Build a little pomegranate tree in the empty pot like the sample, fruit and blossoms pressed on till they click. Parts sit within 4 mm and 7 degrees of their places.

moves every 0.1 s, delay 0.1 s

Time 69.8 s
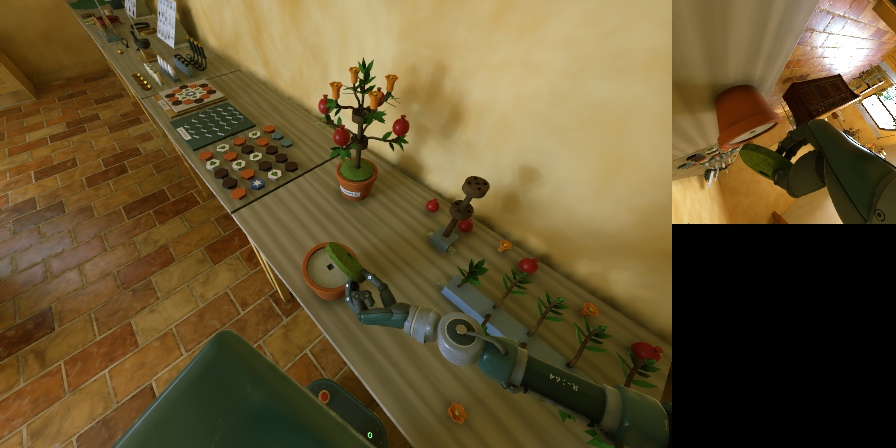C552 R514626311455496589425556465014t515530624i524559625m506559625r489542556l478542551e613583229

R500507500513497484500
R500507500513497484500
R499508500512497484500e499483520
R499508500512497484500e497484521
R499508500512497484500e495485522
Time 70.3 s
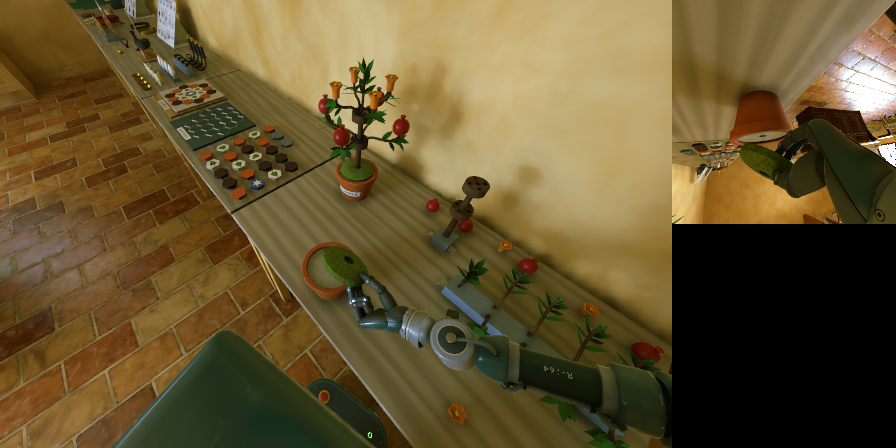C552 R514630310448489585448582479014t515530624i524559625m506559625r489542556l478542551e613574239

R500508500513497484500e494485522
R500509500512496484500e493489520
R500510500512496484500e494496514
R500511500512496484500e496504506
R499510500512497486500e497508502
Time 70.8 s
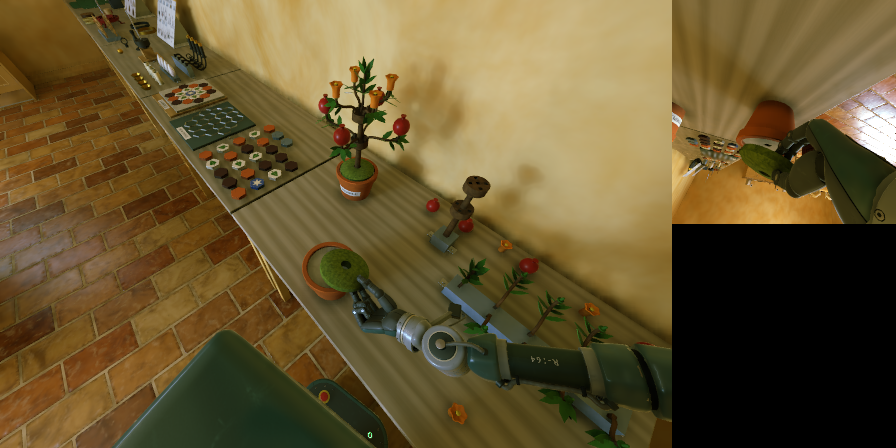C552 R515634310439486578473596496014t515530624i524559625m506559625r489542556l478542551e610568249

R499509500510497488500e497510500
R499508500508497490500e498509499
R499507500506498492500e499509497
R499504500504499495500
R499502500
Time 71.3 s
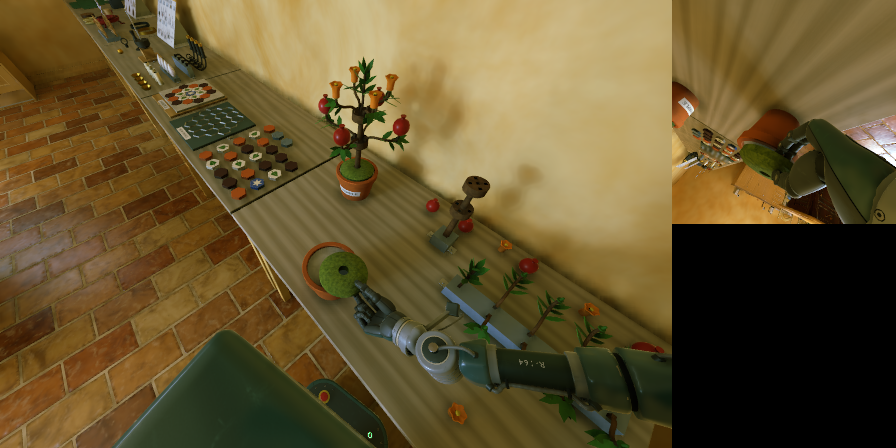C552 R514638310433487573491599510014t515530624i524559625m506559625r489542556l478542551e609573250

hold
R498500499
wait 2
R497503499500500501500
R497506499500500502500e502514488
R497507499500500502500e502517485
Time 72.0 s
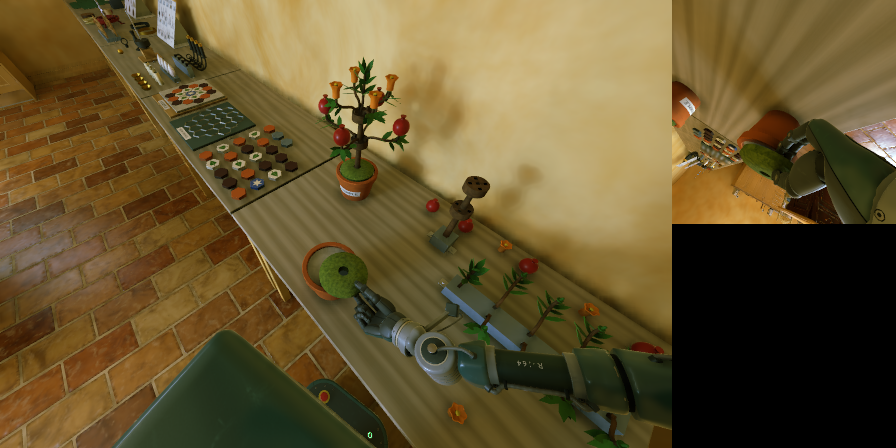C552 R515639310433487573492599511014t515530624i524559625m506559625r489542556l478542551e608574249

R499506500e501515487
R498506500
R498505500
R498503500
hold
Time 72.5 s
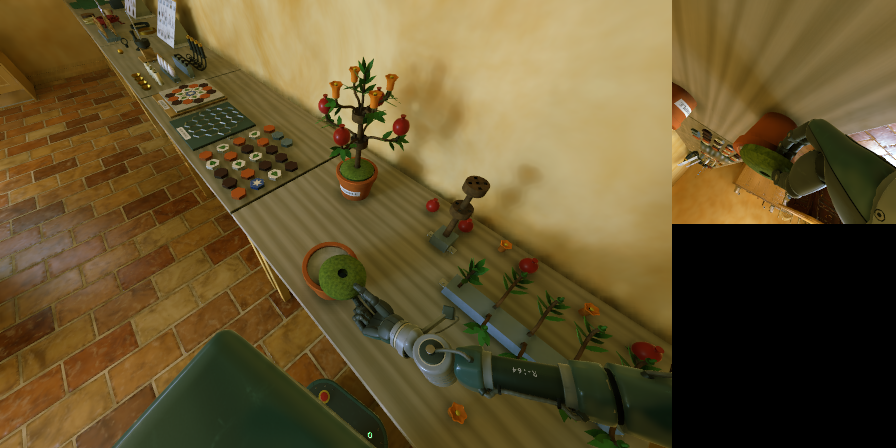C552 R514642310433485573490599511014t515530624i524559625m506559625r489542556l478542551e608580245

hold
R499500499
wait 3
Rt501511497i499495498m500494497
Rt501500500i500500501m500499500
Rt500499500i500501500m500501500
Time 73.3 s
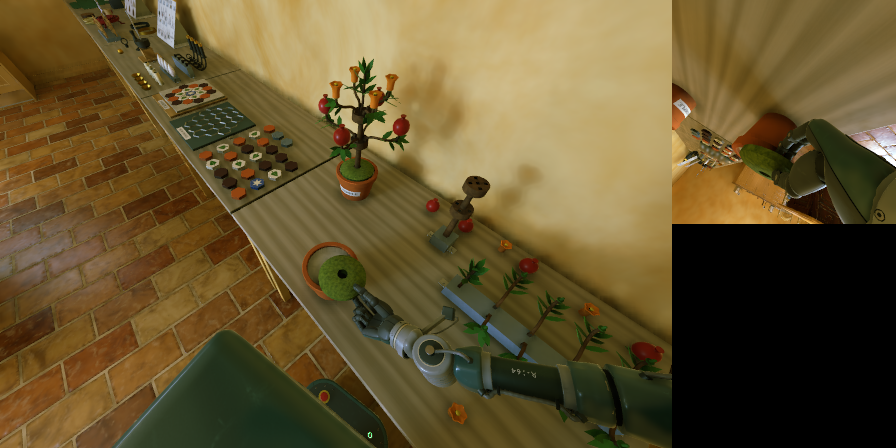C552 R514643310433485573490599511015t515530624i524559625m506559625r489542556l478542551e608580245

Rt500499500i500502500m500502500
Rt500499500m500502500
Rt500498500i500503500m500503500
Rt500492500i500509500m500510500r500500503l501498502
Rt500488500i500514500m500515500r500499503l500499503
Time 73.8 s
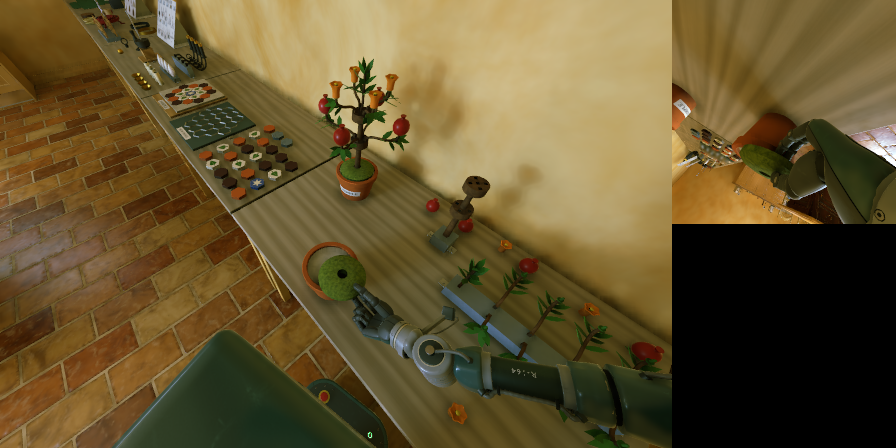C552 R514643310433485573490599511020t515527625i524562625m506562626r489542556l478542551e608580245

Rt500486500i500516500m500516500r500498507l501498506
Rt500492500r500500504l500500504
Ri499506500r500500503
Rr500500502l500500502
hold
Rr500500502
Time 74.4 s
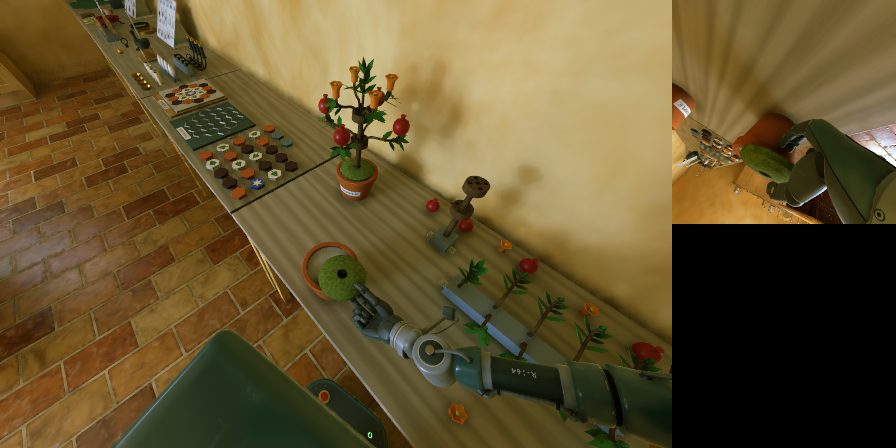C552 R514643310433485573490599511053t515513625i524581625m506581626r490541562l478540557e608580245

R501501497r500500502l501500501
R506502492
R510502488
R511502486r500499501l500499501
R510502487
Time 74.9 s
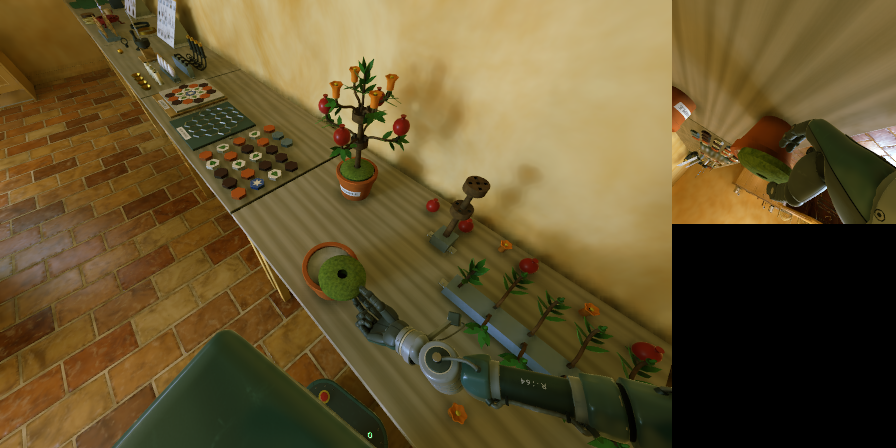C552 R517643307433486573490599511054t515513625i523581625m506581626r490541565l479540559e610580241

R508502489
R505498493500501499500
R502491495498502498500l501500500
R501486497495504495500
R500486498491506493500e499468528
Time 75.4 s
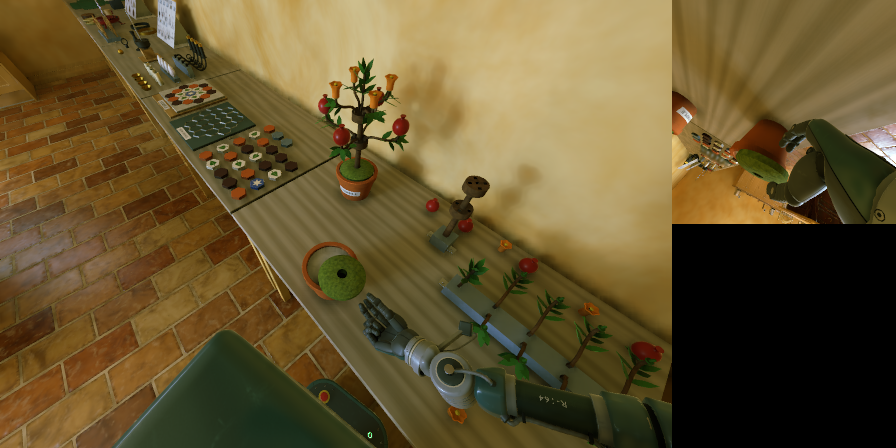C552 R521642303434488574492599509054t515513625i523581625m506581626r490540566l479539560e613579235

R499487498489508491500e496470529
R498487498488509491500e494473527
R498487498488509491500e492476526
R498488498487509491500e491479524
R497488499487509492500e489482523
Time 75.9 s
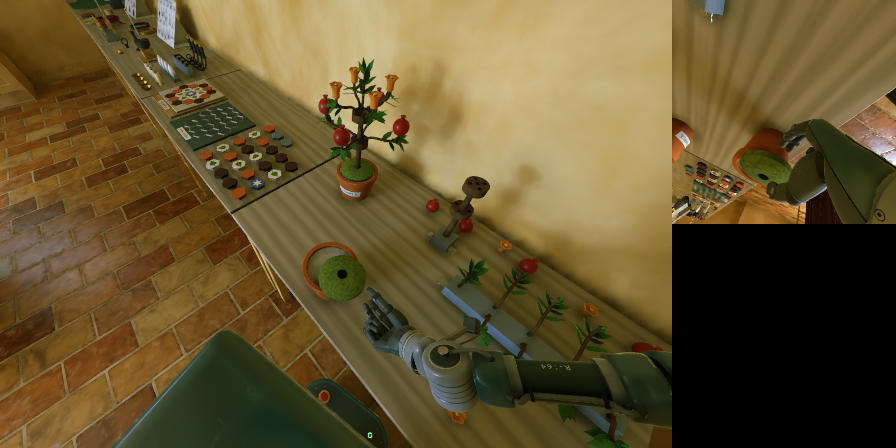C552 R522636302445512583507599490054t515513625i523581625m506581626r490540566l479539560e611564249

R496487500487509492500e487482524
R495488500487509493500e485481525
R493488500486509493500e482477528
R493488501486510494500e479474530
R492489503486510494500
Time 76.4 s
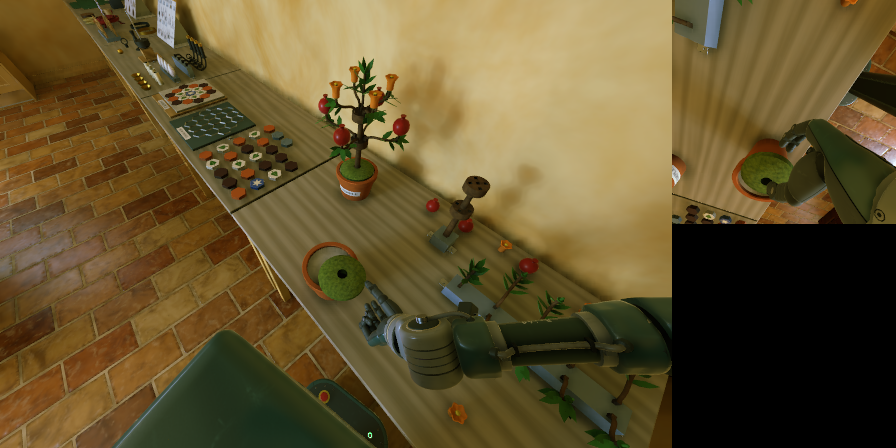C552 R520631302461538584516593466054t515513625i523581625m506581626r490540566l479539560e604554262

R491490504486509494500e476478524
R490492504486509495500e481490518
R490492504486509495500e484496515
R490492504485509496500
R489493505485509496500
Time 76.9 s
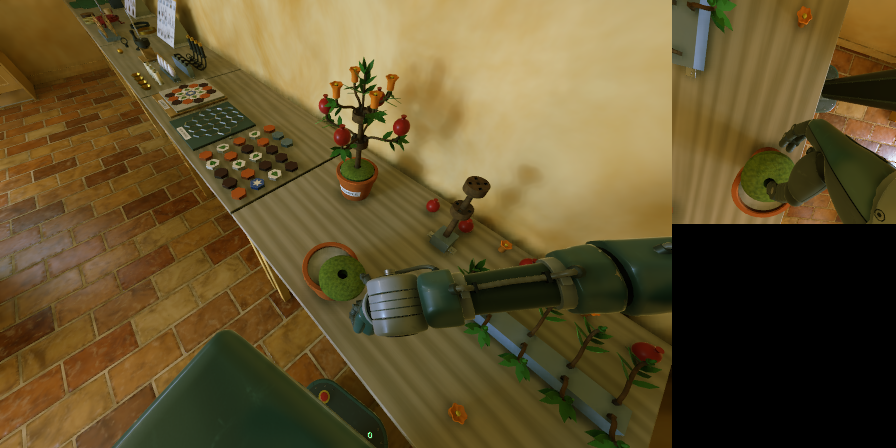C552 R517627303479560577516580442054t515513625i523581625m506581626r490540566l479539560e593546273

R488494505485509497500
R488495505485509497500
R488496506485509498500
R489496506486509498500
R489497506486509499500
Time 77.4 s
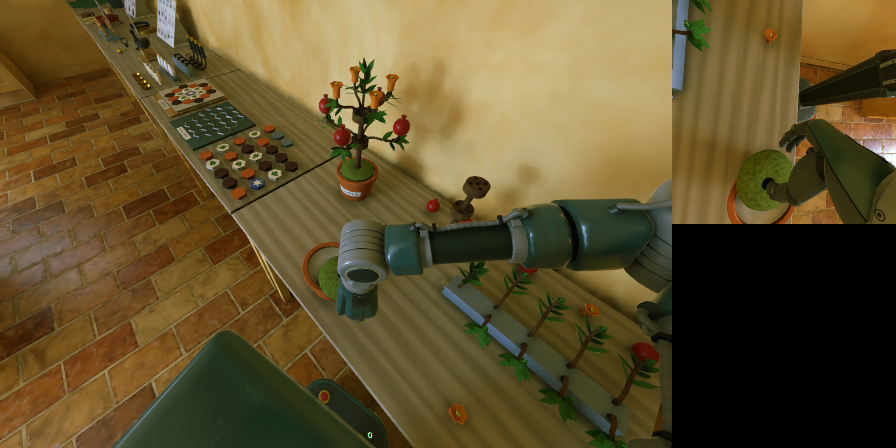C552 R513625305493580560509561421054t515513625i523581625m506581626r490540566l479539560e584543280

R489497506485509499500
R488497506485509499500
R488498506485509500500e488522508
R489500506485509501500
R490502506485509501500e492536504
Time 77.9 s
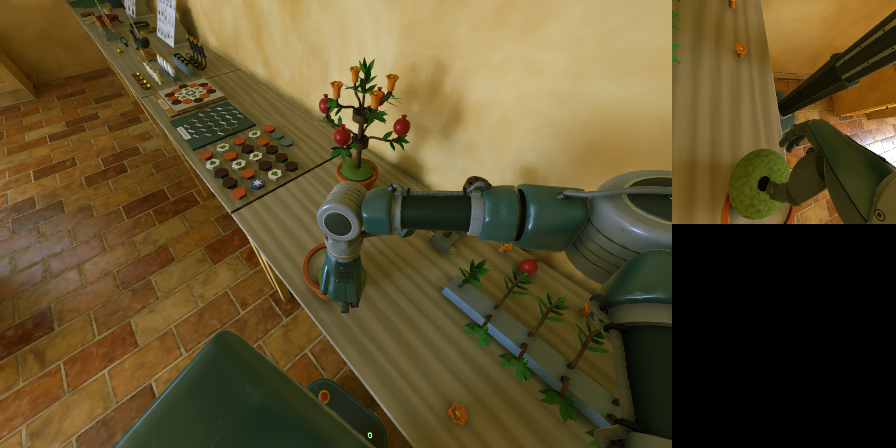C552 R508624307501591540497540409054t515513625i523581625m506581626r490540566l479539560e577548285

R491503506486509501500e491536503
R492506505487508501500e491538501
R494507504489507502500e491532500
R496508502491505501500e493529498
R497510501494504501500e494523498
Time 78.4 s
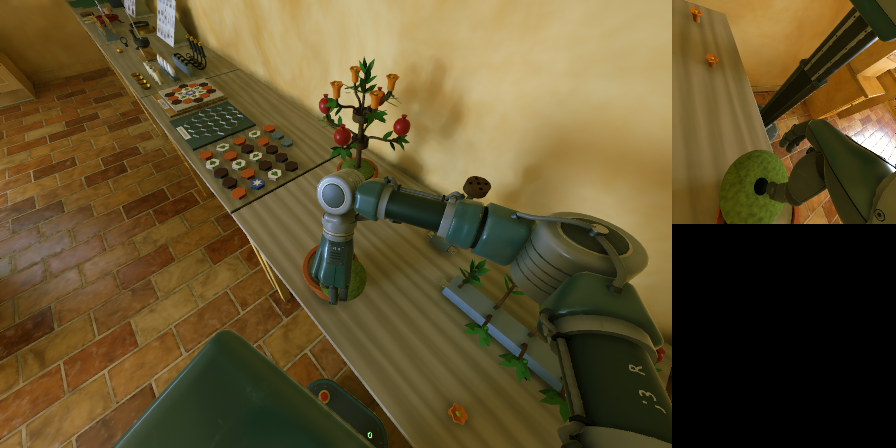C552 R504627309502599515481515403054t515513625i523581625m506581626r490540566l479539560e572565286

R498508501e496516498
R499505500499501500500e498507499
hold
hold
hold
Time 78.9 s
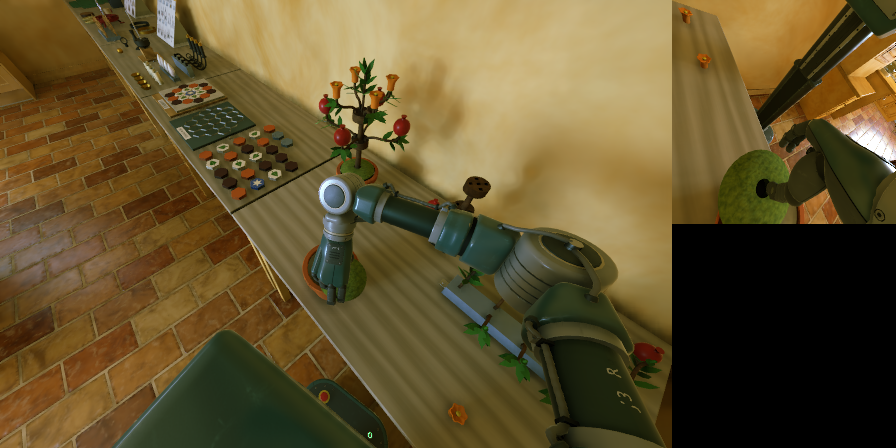C552 R504630310502599510479510403054t515513625i523581625m506581626r490540566l479539560e570572286

R499509499
R498518498e498516496
R498521498e497523494
R499518498e497520495
R500513499
R500509499
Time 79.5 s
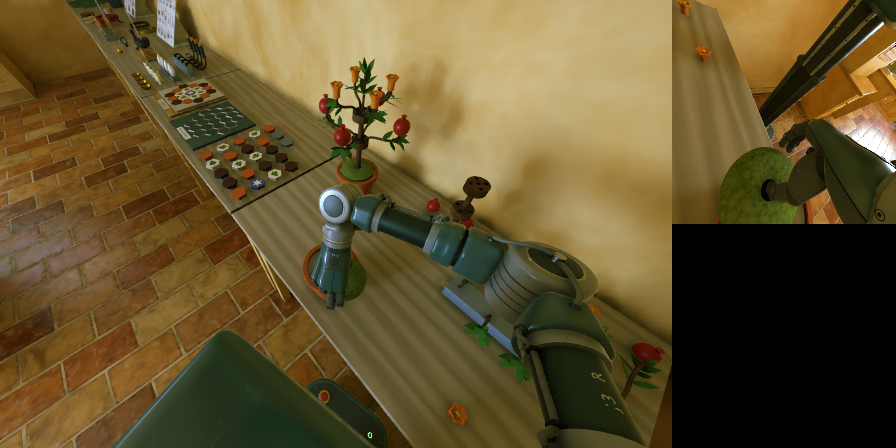C552 R503637309502599510479510403054t515513625i523581625m506581626r490540566l479539560e569579284

R499504500
R499502499
hold
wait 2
Rt500505500i500495500m500494500
hold
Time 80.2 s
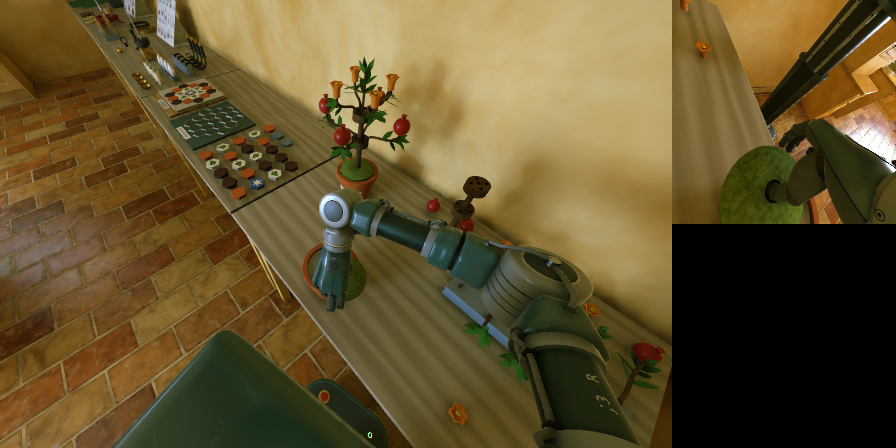C552 R504640309502599510479510403054t515513625i523581625m506581626r490540566l479539560e569580284

Ri500495500m500494500
Rt500504500i500495500m500494500
Rt500500499i500499500m500499500
Rt500506499i500498500m500498499r500500499l500500499
Rt501513498i500496499m500496498r500500497l500500498
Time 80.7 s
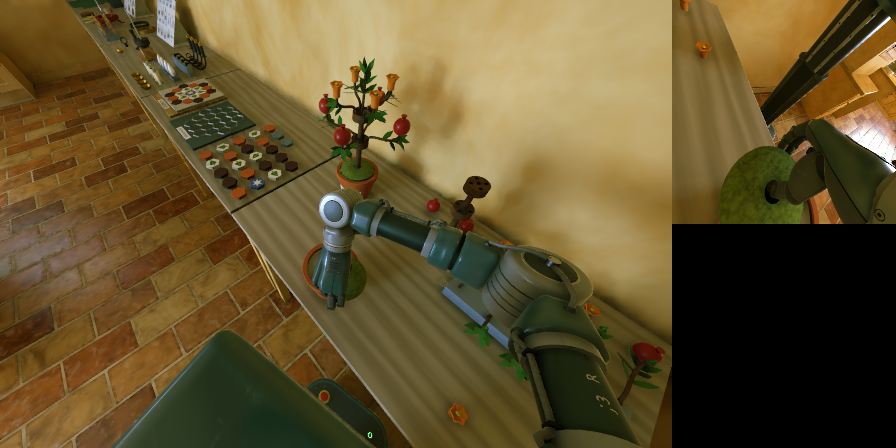C552 R504640309502599510479510403045t515515624i524576626m506574626r490540566l479539560e569580284

Rt501516498i499494499m500493498l501500497
R499499499t501514498r500500497
R499498499t501515498i499492499m500491498r500500497l501501497
R497495502r500500497
R494492507499500500500r500500497l500500498
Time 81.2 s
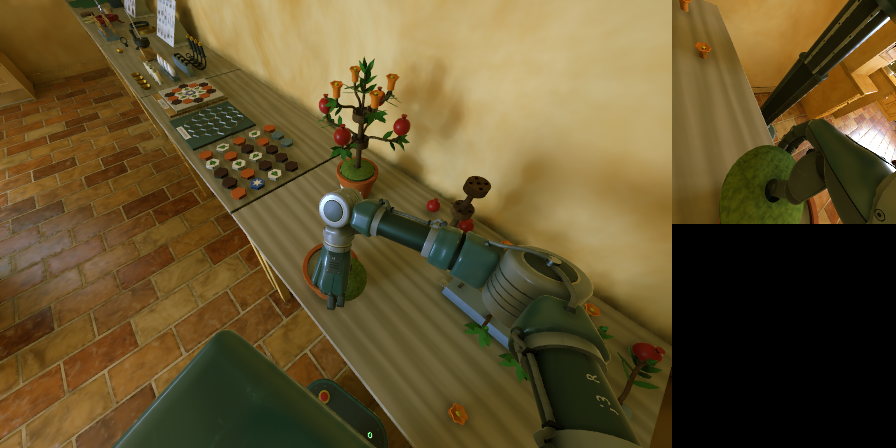C552 R504639309502599510479510403042t516518624i523575625m507574626r490540562l479539556e569580284

R489492512498500501500t500515497r500501497l500500498
R485495515497500501500
R484498516m499492498r500501497l500501498
R485499516498500500500
R489499512
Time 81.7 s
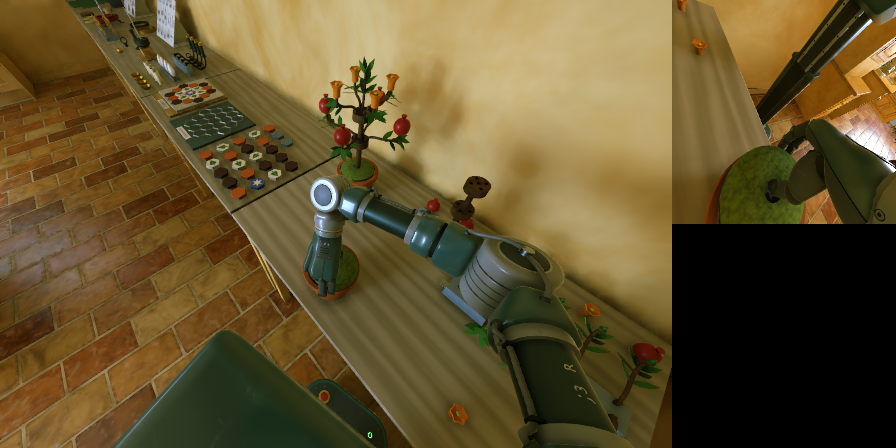C552 R498637316501600507479507403042t515518624i523575625m506574626r490541558l478540553e561579287

R494499505r500501499l500501499
R498499500500500500500
hold
Rr500502499l500501499
hold
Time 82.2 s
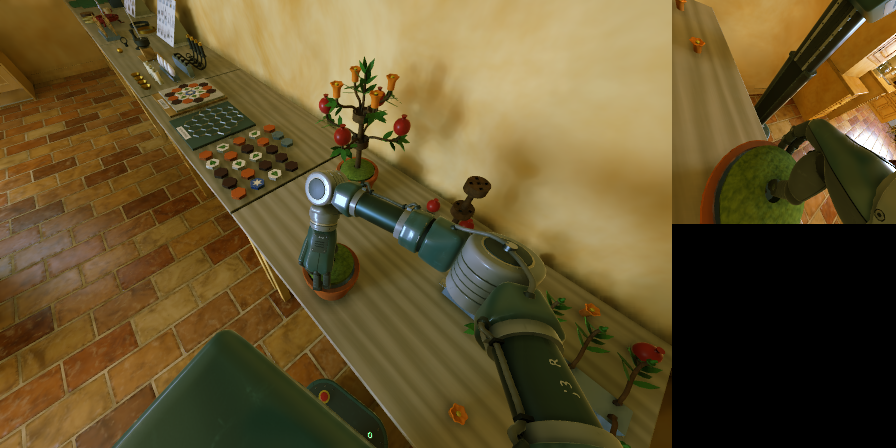C552 R496637318501600505479505402042t515518624i523575625m506574626r490542557l478541551e556578289

hold
R501500499
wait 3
R500500499499500500500
R500502499
R500503499
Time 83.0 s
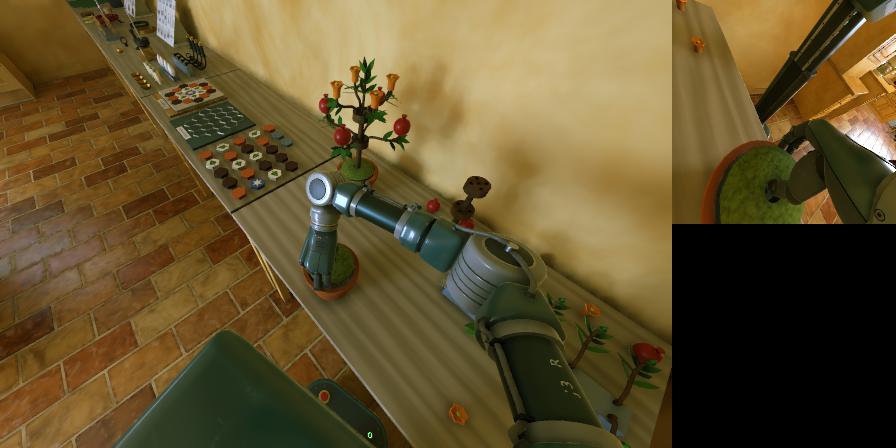C552 R496637318501600505479505402042t515518624i523575625m506574626r490543556l478542551e556578288

R499505499
R499506499
R499507499
R500505499
R500504499
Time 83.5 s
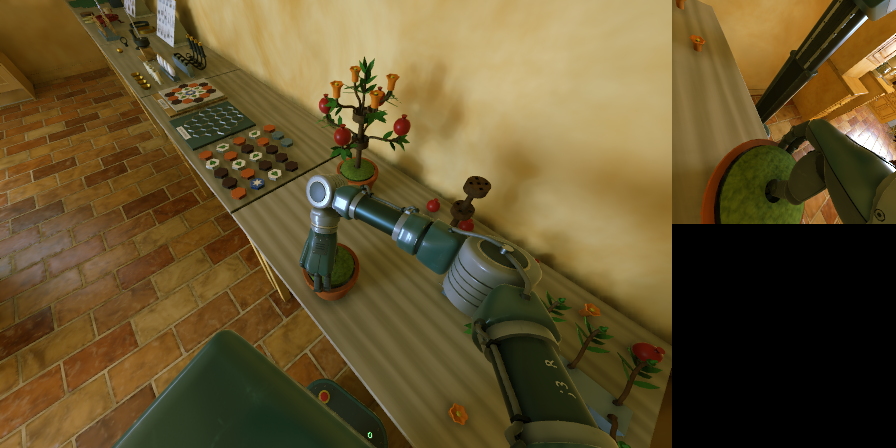C552 R496639318501600504479504402042t515518624i523575625m506574626r490543556l478542551e555580288

hold
hold
R500500499t500511498i500495499m500494498
R500499499t500504500i500498500m500498500
R500499499500500499500t500499500i500501500m500501500
Rt500499500i500502500m500502500
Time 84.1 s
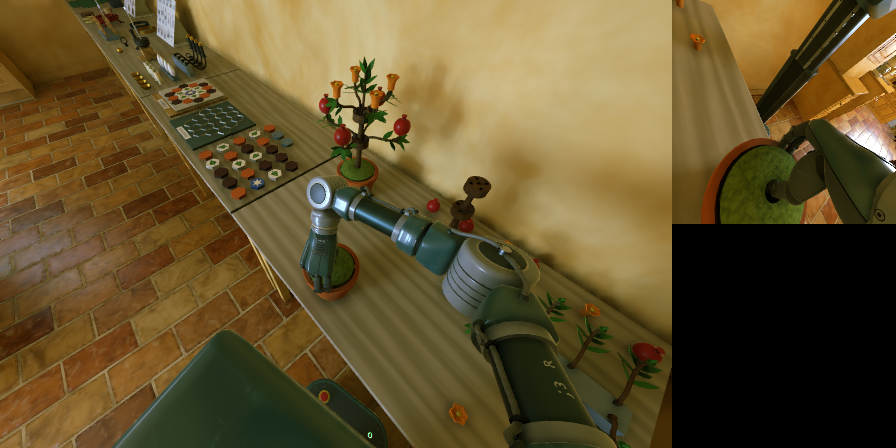C552 R496640318501600504479504402043t515517624i524575625m506574626r490543556l478542551e555580288

R500499499500500500500t500499500i500502500m500502500
R500498499t500498500i500503500m500503500
R500492499t500497500i500503500m500504500
R499484499t500498500m500504500r500498504l501498503e502490503
R499479499l500499503e503487503
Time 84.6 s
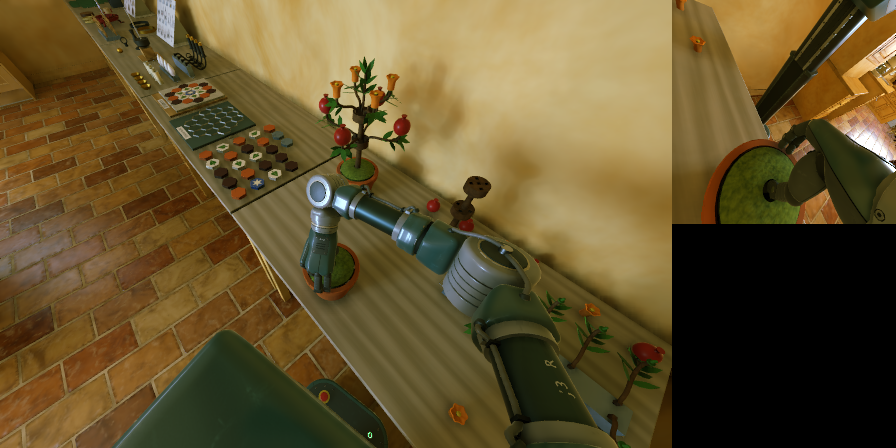C552 R496638318501600504479504402050t515514625i524579625m506578626r490543556l478542551e555580288

R500479499r500498507l501498506
R500486499l500499503
Rt500501500
Rr500500502l500500502
Rr500500502
hold
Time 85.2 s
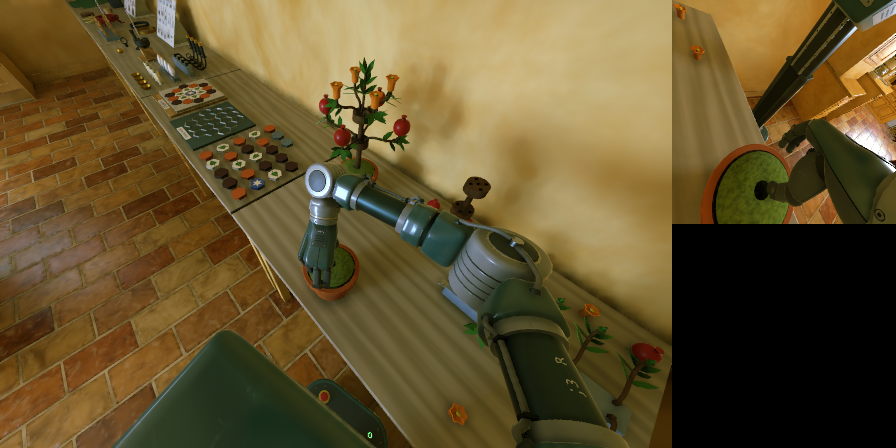C552 R496632318501600504479504402051t515514625i524580625m506580626r490541564l478540556e556576289

R505496501500501500500t500495500i500506500m500505500r500500502l501500502
R513489505500502500500t500489500i500511500m500511500
R525483511500508500500t500487500i500512500m500512500
R534480515500516500500e528483496
R540480518500524500500e535479493
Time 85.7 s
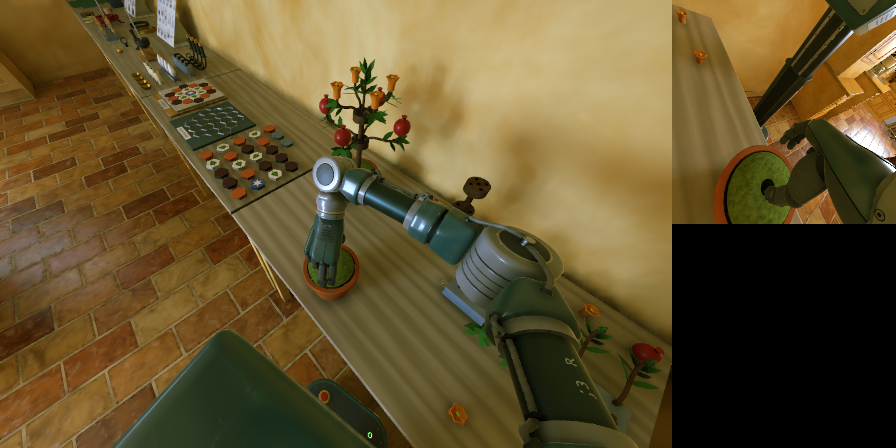C552 R499629320501600503477504403066t515507625i524588626m506588626r490541566l479539559e560574289

R541479518500528500500e536481490
R539480518500530500500e534488487
R538480518500531501500e532491486
R539481518500531501500
R539480518500531500500
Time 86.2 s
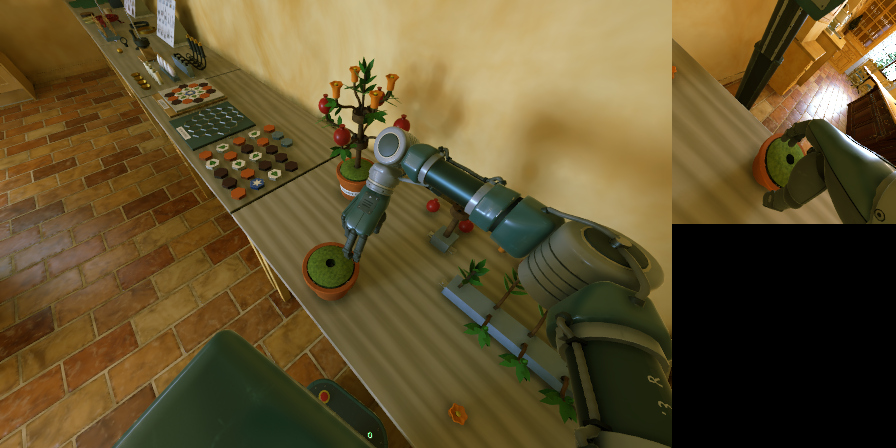C552 R521618330502600502433503426078t515500624i524593626m506593626r490541566l479539559e577566283

R539480518500531500500
R538480518500531500500
R538481518500531501500e522489485
R538481518500531501500e520490485
R539480518500531500500e518494484
